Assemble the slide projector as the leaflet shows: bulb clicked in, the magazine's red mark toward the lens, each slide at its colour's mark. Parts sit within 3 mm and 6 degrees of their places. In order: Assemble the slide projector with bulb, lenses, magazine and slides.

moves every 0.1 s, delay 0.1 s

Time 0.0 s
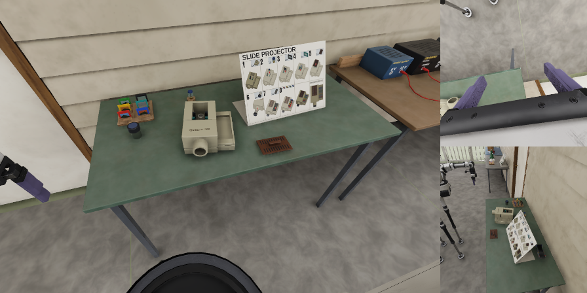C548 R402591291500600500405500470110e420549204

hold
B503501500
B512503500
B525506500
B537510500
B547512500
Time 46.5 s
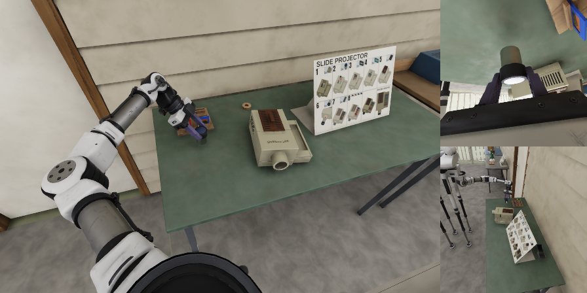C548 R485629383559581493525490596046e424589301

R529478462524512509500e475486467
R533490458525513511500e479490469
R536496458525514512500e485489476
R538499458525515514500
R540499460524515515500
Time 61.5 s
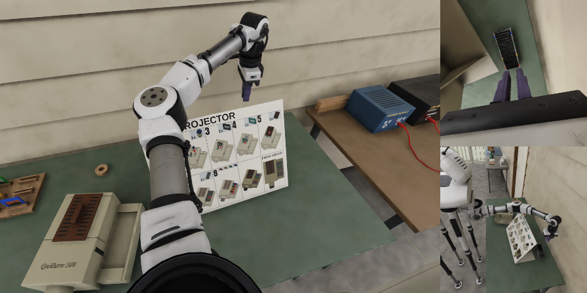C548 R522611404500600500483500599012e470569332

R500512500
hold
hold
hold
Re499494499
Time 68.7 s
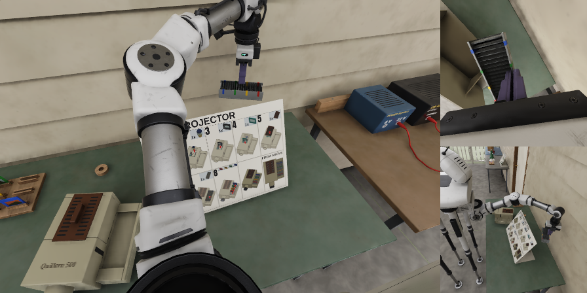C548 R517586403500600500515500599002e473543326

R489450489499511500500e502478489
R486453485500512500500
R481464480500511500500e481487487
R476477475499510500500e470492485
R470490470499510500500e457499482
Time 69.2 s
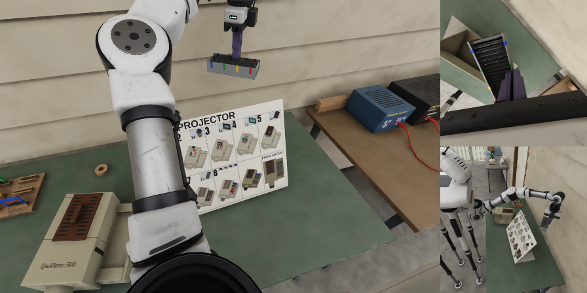C548 R509565394500600500535500594002e467534319

R467496465500511500500e450504479
R466499461500512500500e449504474
R466500459499512500500e454501470
R467500458499512500500e458501467
R468500458499512500500e461503465
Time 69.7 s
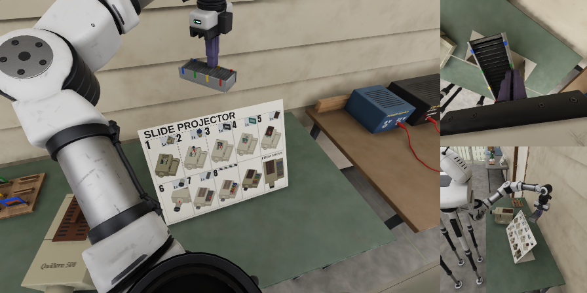C548 R491564374500600501554499584002e441535304

R468500457499512500500e463504465
R469500457498512499500e465506464
R471501456499512499500e468508463
R472501455499512500500e471508460
R472500455499512500500e475505457
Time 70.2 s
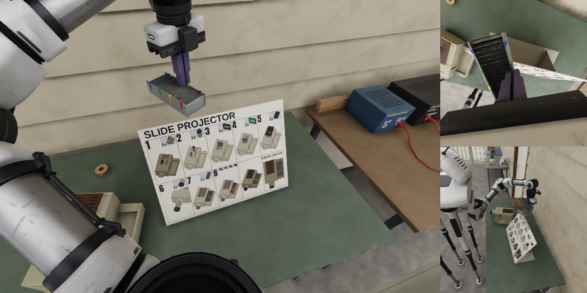C548 R476564351500600501571499570002e424538284

R473500454499511500500e477507457
R475500453499511500500e478513459
R476500453499512500500e480514458
R476500453499512500500e485506450
R477500452499512500500e491498442
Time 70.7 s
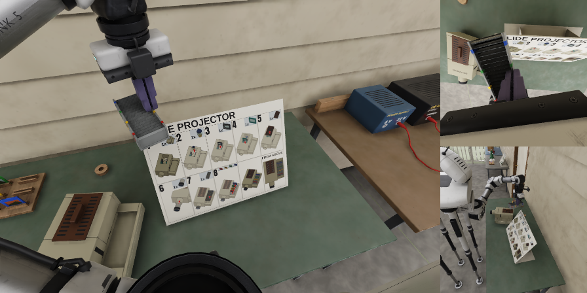C548 R462564326500600501585500553002e413543260

R478500451499512500500e494501441
R480502452500512500500e497505442
R481511455500512500500e503504438
R483522458499512500500e505508439
R487534467499512499500e506512448
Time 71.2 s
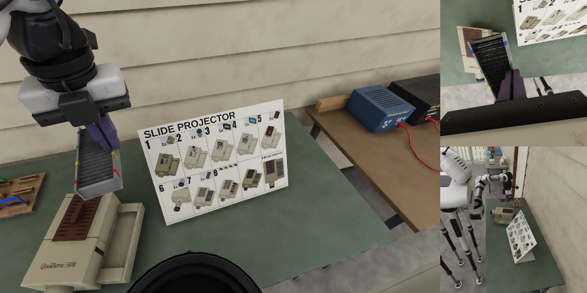C548 R452569302499600501594500533002e413545228

R491543479499512499500e501520464
R495549489500512500500e500520476
R498552495500511501500e500516482
R498552498500510501500e497520488
R497552499500509500500e494528494
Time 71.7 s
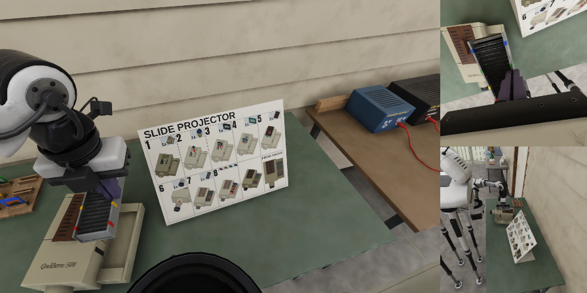C548 R449595296500600500599500513002e413555215

R495552500500507500500e494530496
R493551500500505500500e495531494
R491549499501503500500e499529493
R490547499e501525492
R490540499
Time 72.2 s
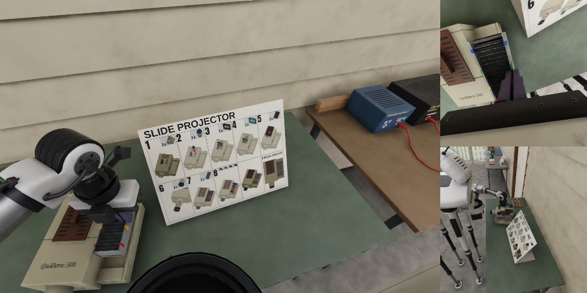C548 R445622296501600500600499505002e411570212

R491532500500500501500
R493522500
R495514500
R498506499500500500500
hold
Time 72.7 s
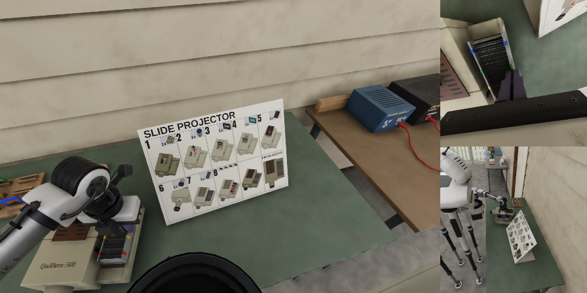C548 R442633296500600500600500505002e411577210

R500500500
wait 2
R497502499
R494505499
R493507498
R494508498500500501500
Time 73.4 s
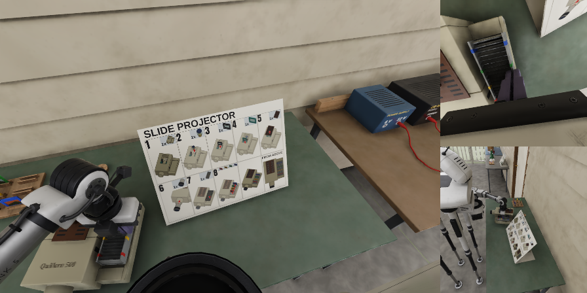C548 R440634295500600500600500505002e412578209

R496508499
R498509500
R499509500
R500508500
hold
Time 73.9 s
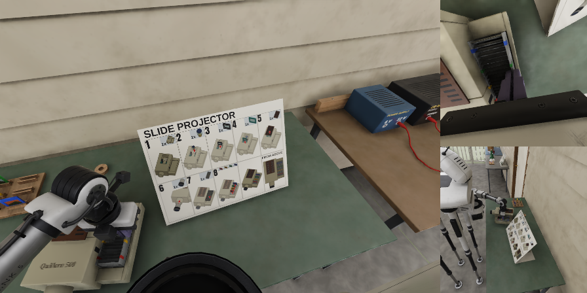C548 R438639295499600500600501505002e412580208

R500501500
hold
hold
R500500500500500500510
R500500500500500500507
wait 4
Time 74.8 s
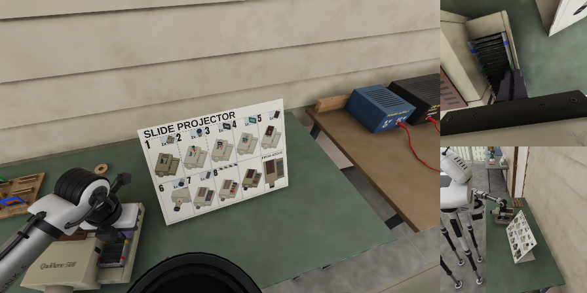C548 R438640295499600500600501505009e412580209

hold
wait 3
R500488500
R500475500
R500462500e500478498
R500457500e501474501
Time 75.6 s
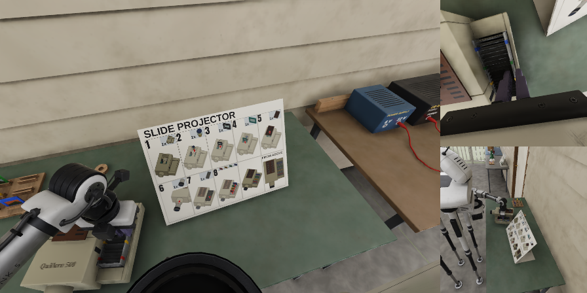C548 R439633295499600500600501505009e412575208

R499464500500500500500
R500477500
R500489500
R500496500
hold
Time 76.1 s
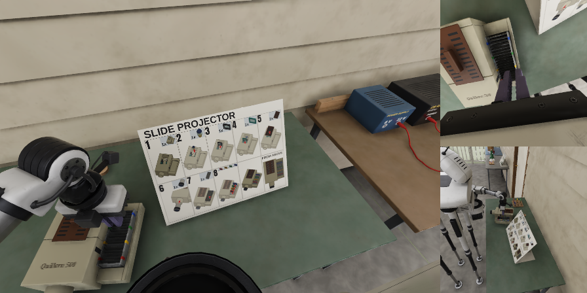C548 R439619295499600500600501505009e413570209

hold
hold
B500503501
B499508503
B498513506
B497518509
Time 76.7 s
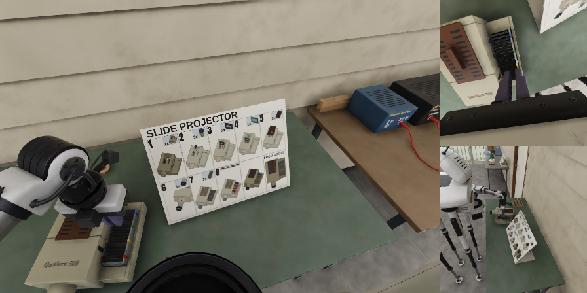C548 R439619295499600500600501505009e412570209

B497524511
B496529513
B496532514
B495535516
B494538517
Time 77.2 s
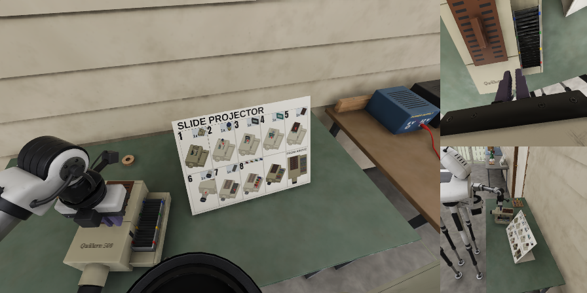C548 R439619295499600500600501505009e412570209

B494541519
B494543520
B494544520
B494544520
B494543519
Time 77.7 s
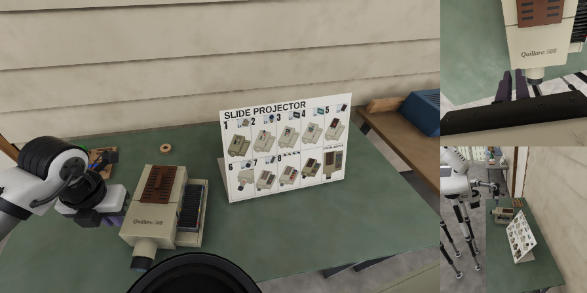C548 R439619295499600500600501505009e413570209

B494542519
B494540518
B494538517
B495534516
B496531514
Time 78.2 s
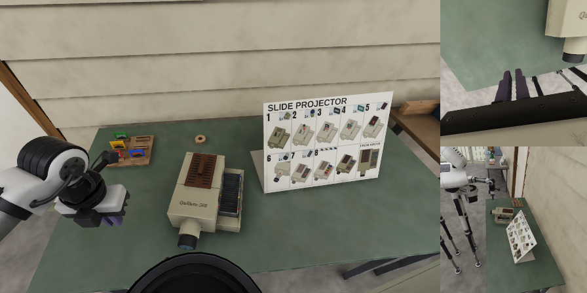C548 R439619295499600500600501505009e413570209

B497526512
B497522510
B498517508
B498511505
B499505502
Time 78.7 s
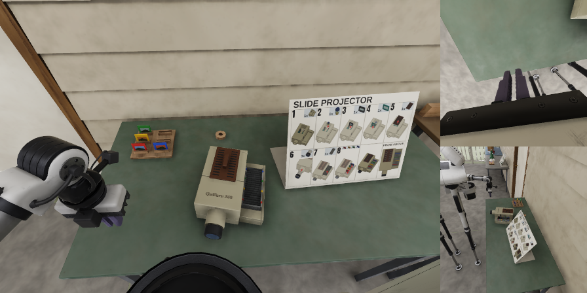C548 R439619295499600500600501505009e413570209

hold
hold
hold
hold
R498500511500499500508
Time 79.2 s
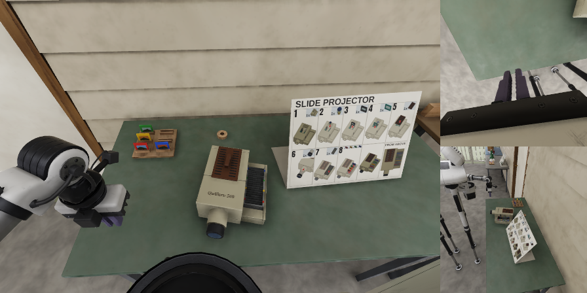C548 R439619295499600500600501505009e413570209

R496500524500496500500
R494501540500487500500e487490542
R493501550500477500500e487487552
R492500555500471500500e489489555
R491501556500468500500e493490555
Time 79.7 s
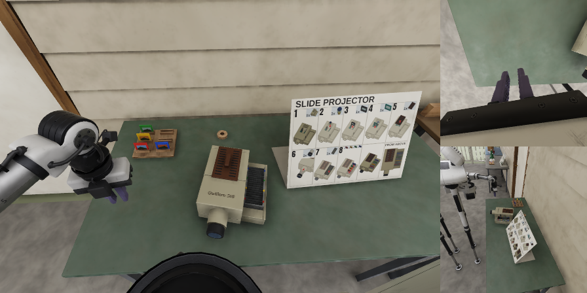C548 R435619316499600500594501533017e406566230

R491502557501467500500e496493552
R491503557501466500500e499495551
R491505556501466500500e502498550
R491506556500466500500e506497552
R491507556500466500500e508501550
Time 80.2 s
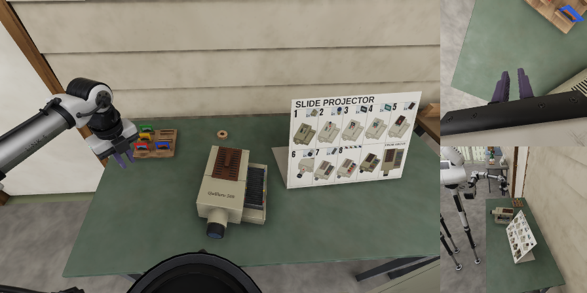C548 R431621345500600499558500581017e407563259

R491509556501466501500e511503550
R491513554501467501500e513506548
R491516553501468500500e515510546
R492522546501473500500e515513541
R494527536500481501500e514515533
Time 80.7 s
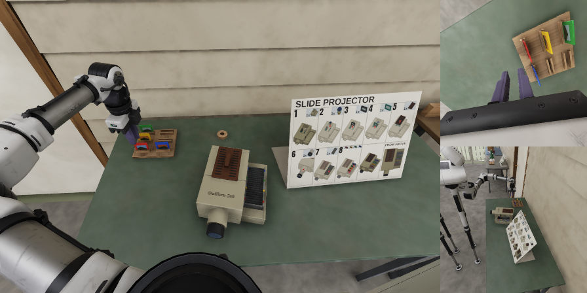C548 R427627371501600500509500600017e412566280

R496524522501489501500e509512521
R498519509
R498511502
R499504500500500500500
hold
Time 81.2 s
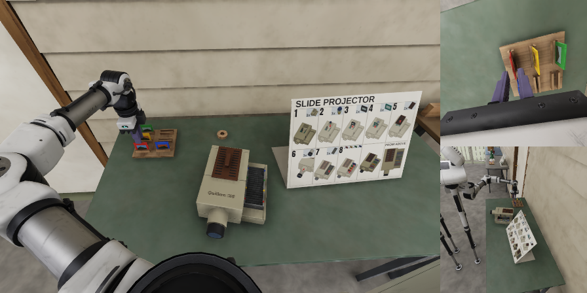C548 R425636379500600500495500600017e416571289

hold
R498509500
R497517499
R498518499
R499513500
